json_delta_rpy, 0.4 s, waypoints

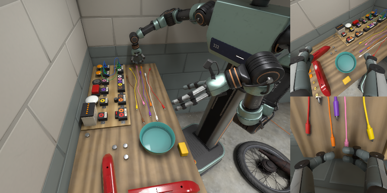R 282 -665 45, -17 1 -99, 92 -37 -16, 16, tips 0 -17 129, 12 16 130, -12 16 130. L 498 114 365, 56 -56 -61, -79 -57 -22, 126, tips 0 75 145, 12 -74 147, -12 -74 147. Base. Camera 811 386 710, -37 -64 -67, -88 48 2

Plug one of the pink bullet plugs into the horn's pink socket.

{"right": {"position": {"x": 22.0, "y": 1.3, "z": -14.2}, "rotation": {"roll": -3.5, "pitch": -2.7, "yaw": 2.5}, "thumb": {"thumb_x": 0.0, "thumb_y": -0.4, "thumb_z": -0.1}, "index": {"index_x": 0.0, "index_y": 0.2, "index_z": 0.0}, "middle": {"middle_x": 0.0, "middle_y": -0.1, "middle_z": 0.1}}, "left": {"position": {"x": 0.2, "y": 0.6, "z": -0.3}, "rotation": {"roll": -0.1, "pitch": 0.0, "yaw": 0.0}}, "base": {"forward": 0.0, "left": -0.1, "turn_left": 0.0}}
